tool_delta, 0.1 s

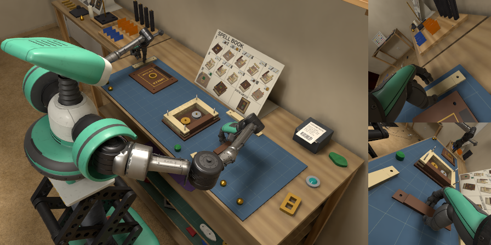R 187 1056 956, 0 100 0, -62 0 78, 25, tips 15 26 124, 24 66 125, 6 67 125, -10 41 62, -21 40 57. L -242 1029 1580, 1 100 0, 64 0 -77, 36, tips 15 -21 124, 24 -72 125, 7 -72 126, -10 -40 66, -21 -39 59. Base. Camera 1081, 0 70 72, 100 0 0

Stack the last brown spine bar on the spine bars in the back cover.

R500500493500500500485t500503500i500499500m500499500r500500499l500500500 L500500500t500501500i500500500m500500500l499500499 B500500500
